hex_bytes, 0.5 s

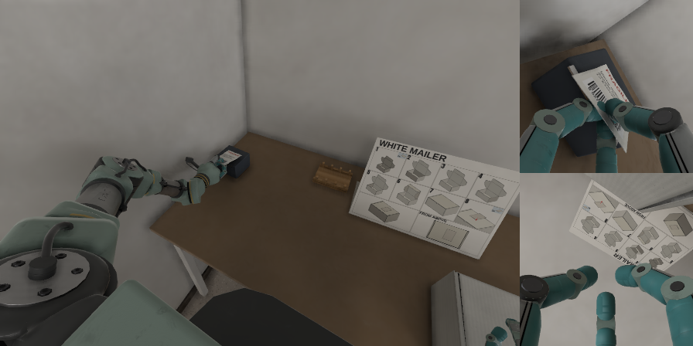R 470 509 93, 48 20 85, -87 3 49, 20, tips 0 -18 146, 16 9 146, -16 9 147. L -166 637 719, 29 25 92, 14 -97 21, 0, tips 0 7 146, 5 -5 146, -7 -4 147. Base. Head 30 44. Camera 733, 0 70 72, 100 0 0

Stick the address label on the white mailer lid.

8047FC80A800800800DBF8008008008008008008008008008118467B988D80781DFFF8008008007EB8387DB81D79581E800800800800800
